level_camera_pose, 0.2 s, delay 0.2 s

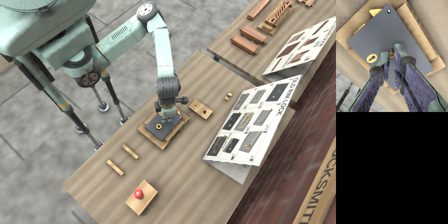R 16 854 391, 1 100 1, 23 1 -97, 8. Base. Camera 930, 2 90 44, 100 -3 0
R504713348501600501523501403008 B500500500

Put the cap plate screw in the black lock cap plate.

R504714347500600501523501403000
